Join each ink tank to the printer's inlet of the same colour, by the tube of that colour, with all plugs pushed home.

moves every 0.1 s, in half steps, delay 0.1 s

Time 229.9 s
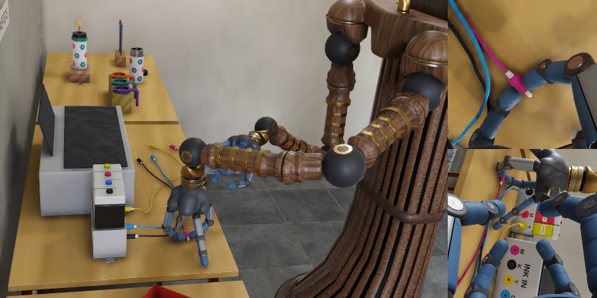C524 R516709665449528419430432521065t500458679i543500679m500542679r458500678e627737778 L494740618500600500592500539010t500514663i643500660m500485662r358500661e589652579

Li492500506m500508495r508500506
R500498500 L504498502t500495497i491500507r509500507
R499498497 L505490503i491500507r509500507
R499498497 L509480504
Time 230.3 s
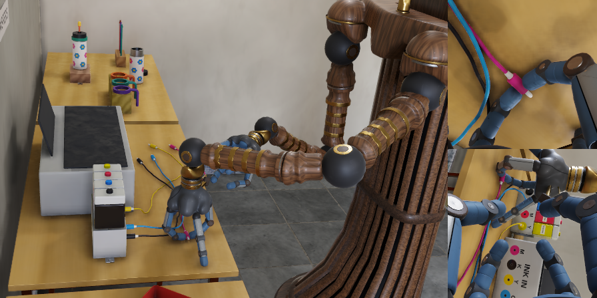C524 R516709665449528419430432521065t500458679i543500679m500542679r458500678e626737778 L494739618500600500592500539009t500514662i637500665m500485662r363500666e589652579

R499498497 L513470505500502500500i493500505r507500505
L517460506500506500500
R500498500 L516458508500510500500e505476489
L512464511500518500500i499500501r501500501
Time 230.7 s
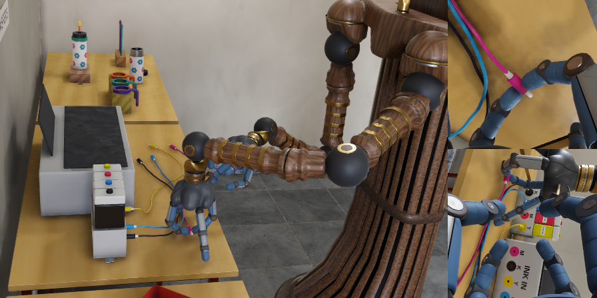C524 R516709664449528419430432521065t500458679i543500679m500542679r458500678e625737778 L497732619500600500594500535009t500514662i630500671m500485662r370500670e592648576

L504474511500526500500
L495484511501532498500
L490488511500534500500
L490488511500534500500
